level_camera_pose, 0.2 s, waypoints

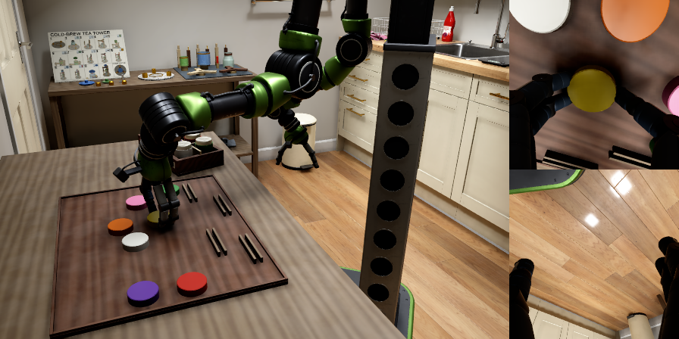R 160 647 1592, 7 99 14, -93 2 36, 126, tips 0 -75 146, 12 74 147, -12 74 147. L -204 461 841, 2 100 -3, -62 4 79, 41, tips 0 28 143, 12 -30 146, -12 -29 146. Base. Camera 1308, 0 39 92, 100 0 0
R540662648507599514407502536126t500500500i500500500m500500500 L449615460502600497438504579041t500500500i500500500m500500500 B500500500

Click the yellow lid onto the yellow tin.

L449607463502600497440504580026t500469488i500529491m500528491
